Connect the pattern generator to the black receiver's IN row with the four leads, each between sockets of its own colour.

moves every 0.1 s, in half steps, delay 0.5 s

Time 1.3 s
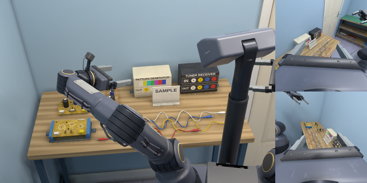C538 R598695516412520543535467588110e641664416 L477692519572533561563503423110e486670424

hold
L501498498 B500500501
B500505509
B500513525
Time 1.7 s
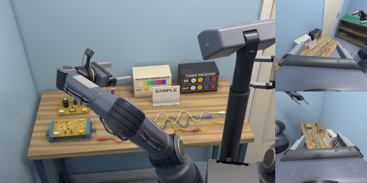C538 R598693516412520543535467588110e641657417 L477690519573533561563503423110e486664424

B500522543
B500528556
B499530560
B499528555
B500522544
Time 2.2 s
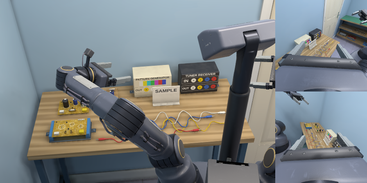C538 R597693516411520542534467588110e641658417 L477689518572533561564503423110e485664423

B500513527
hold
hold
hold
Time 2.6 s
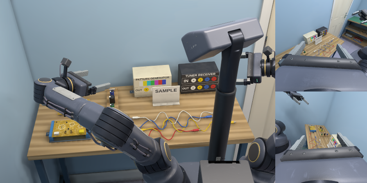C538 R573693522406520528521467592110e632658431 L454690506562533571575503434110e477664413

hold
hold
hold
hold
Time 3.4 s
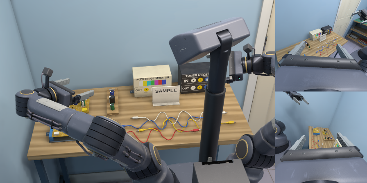C538 R560692523404520520513467594110e626658437 L442689497556533576580503440110e473664407

R491530450529502452500 L593518547507514558500
R488530459527502451500 L592520548506516560500
R482530470523500449500 L589522554504518559500
R481530476519496449500 L584524555503518557500
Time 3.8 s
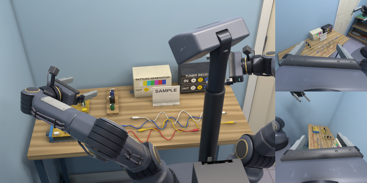C538 R560694520406525522511461591110e626659432 L447690499554537576578511439110e475665404

R479530484515492447500 L582526559503520557500
R480532491511490447500 L583528561503522557500
R479532500507486447500 L580532567501526556500
R481534506502482446500 L575534571500528555500
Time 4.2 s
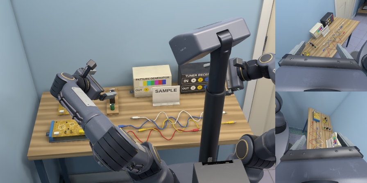C538 R558700510419549531496442581110e625665417 L465694508543553573560544433110e481667399

R487534511497478451500 L569536574500532550500
R493532517494474453460 L567538578499536547460
R498530520489466458460 L563540580497542544460
R502530522484462462460 L557540584498546540460
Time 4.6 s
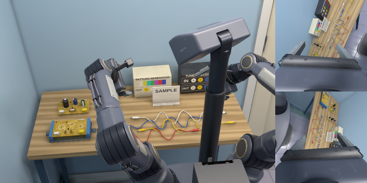C538 R554707506441573535469439573110e621664415 L483700520528566569526564428110e481664403

R504532525483458468500 L552544583499550536500
R508532527482456474500 L549548582501552530500
R512536527480452478460 L547550576503554527460
R516536525479452480460e506536626 L542550569505554523460
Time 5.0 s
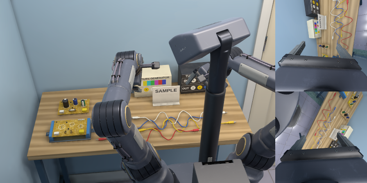C538 R551714508467590528438457566110e620657432 L498707535516575564484566427110e477657421

R521536523480450482460e502540608 L537548561507556520463
R524534522482450488460e499540589 L530544553509556516500
R526536523481450489460 L525540546511554513500
R528538527482448490500 L523536542511552513500
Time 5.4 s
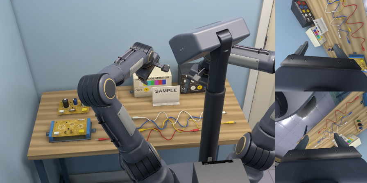C538 R552720514484598509413482547082e626657466 L509717553517580557443555440081e464656450

R530538528482448490500 L517534539510552510500
R532540529484448491500 L514534533510552510500
R531542531486446492500 L510534528510550510500
R531542531488446493500e496546553 L509530525510550510500
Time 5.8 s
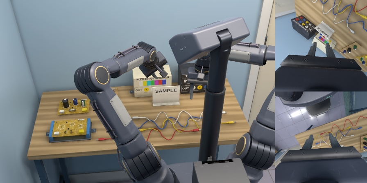C538 R556728520497600491401498514048e627665489 L517727567527581552416546471030e458664472

R532546533488446493500e497548551 L510530524510550510500
R532550538489446494500 L507532524510552510500
R531550540491444495500e488528530 L505530523513552509500
R529550539491446495500e485520524 L503528520513550509500
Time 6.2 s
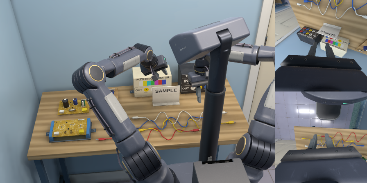C538 R562737526510597479403504476022e626674503 L521735575539580545409540509030e452674487

R527554542493444496500e480514521 L501530519512552511500
R526558548493444496500e483520523 L500530521512552511500
R526560553495444497500 L500532521515552510500
R525560555496444495500 L500532521515552510500
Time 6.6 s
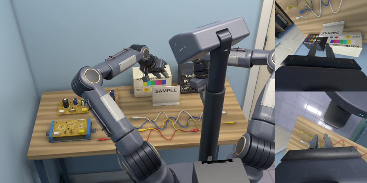C538 R568747534523594476420504440022e625683513 L523742581548581535416531544030e448687498

R518562555497444494500 L498534520514552512500
R509562555496444491500 L498534520514552512500
R492560552500448488500 L497532519512550511500
R479554546502454488500e458544534 L498528517510544510500
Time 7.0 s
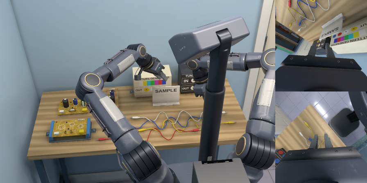C538 R574758543534592482451501413022e622687518 L523749586553582523436521574030e448699507

R473542533502464488500 L498522512509534509500
R475528521503476490500 L497516510508524507500
R484518509503488495500 L498510504
R495512502 L500508500502504501500
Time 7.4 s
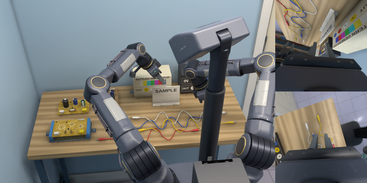C538 R578772555544590494490499401022e618695524 L522756591553584510468508595030e454709516

R501506498 L501506498
hold
L501500498
hold
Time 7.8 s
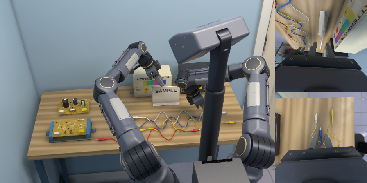C538 R573781563551586508516499401022e610702530 L522762594549587502494501600030e461714521

R501500498
hold
hold
hold
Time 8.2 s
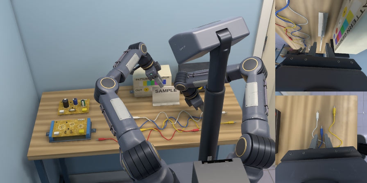C538 R572783564552585509518500402022e609703531 L522763595549587502496500600030e461715521

R500498496 L500498496
R500496496 L501496494
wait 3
L510514499
L519530499
L525542500
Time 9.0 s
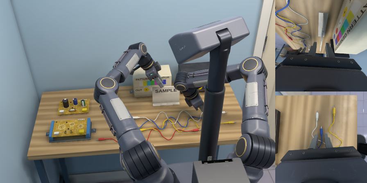C538 R572783564552585509517500402022e609703531 L522763594549587502496500600030e461715521

L527546501
L525542500e511528508
L517528498e509526509
L508512498e504512502
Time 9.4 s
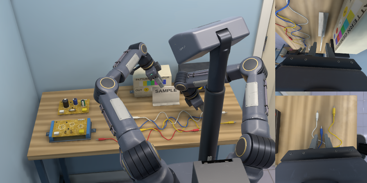C538 R572783564552585509517500402022e609703531 L522764594549587502496500600030e461715521

Le504504502
hold
L501498498500500500470
hold
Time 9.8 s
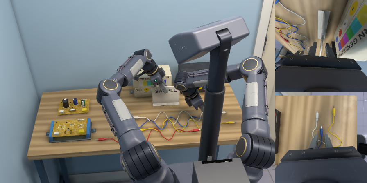C538 R572783564552585509517500402022e609703531 L528774595549587502496500600030e463720523

hold
hold
hold
hold
hold
